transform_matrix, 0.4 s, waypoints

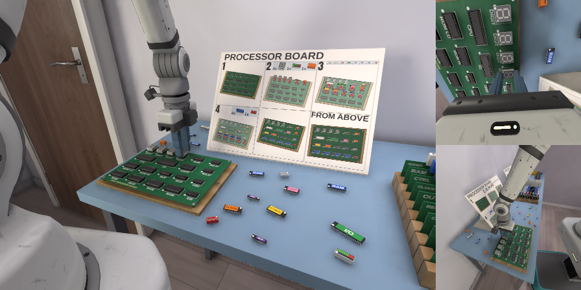R 521 -1 41, 0 1 -100, 97 -25 0, 24. Base. Camera -12 -221 324, 88 20 -44, 19 -98 -6
matrix: 0.253 0.967 0.000 0.521 0.967 -0.253 0.007 -0.001 0.007 -0.002 -1.000 0.041; gripper: 0.024
base: 0.000 0.000 0.000

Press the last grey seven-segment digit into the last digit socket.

matrix: 0.253 0.967 0.001 0.521 0.967 -0.253 0.005 -0.001 0.005 -0.001 -1.000 0.037; gripper: 0.000
